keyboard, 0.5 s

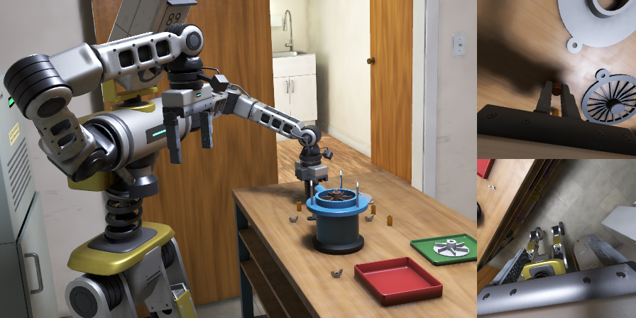R -108 274 1146, 0 100 0, -44 0 -90, 110. L 192 621 1808, 0 100 0, 49 0 -87, 17. Base. Camera 1497, -2 25 97, 100 6 0

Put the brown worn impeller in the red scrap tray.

L> f2 z17
